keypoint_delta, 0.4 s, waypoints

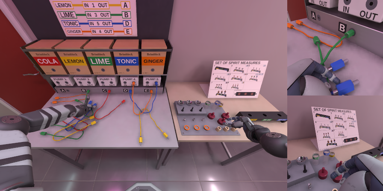R 412 458 274, -37 77 52, 82 1 57, 17, tips 13 19 105, 13 59 105, 6 36 62, -8 34 56. L -391 635 518, 44 68 58, 89 -24 -39, 14, tips 13 -20 105, 13 -57 105, 5 -37 62, -8 -34 55. Base. Head 0 45. Camera 649, 0 71 71, 100 0 0

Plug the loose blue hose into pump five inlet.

R499499500504501502497501497t500500500i500501500m500499499r500500500 L499503498496502500504500496t500495500i499502500m500500500r500500500 B500500500 E501500
